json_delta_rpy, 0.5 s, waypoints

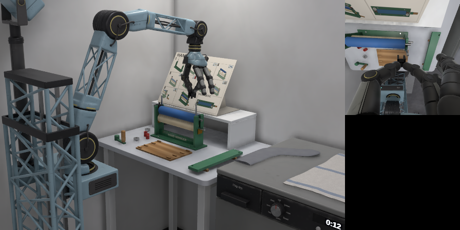R 675 -76 300, -8 -3 -100, -2 -100 3, 4, tips 0 -17 175, 30 94 176, 0 11 178, -30 98 175. Camera -938 -1503 754, 69 67 -26, 70 -72 0

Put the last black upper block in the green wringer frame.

{"arm": {"position": {"x": 21.6, "y": -23.8, "z": -13.1}, "rotation": {"roll": -0.7, "pitch": 0.1, "yaw": 0.6}, "grip": 0.00, "thumb": {"thumb_x": 0.0, "thumb_y": 8.1, "thumb_z": -2.8}, "index": {"index_x": 0.0, "index_y": 0.1, "index_z": -0.1}, "middle": {"middle_x": 0.0, "middle_y": -15.0, "middle_z": -7.1}, "ring": {"ring_x": 0.0, "ring_y": 0.2, "ring_z": -0.1}}}
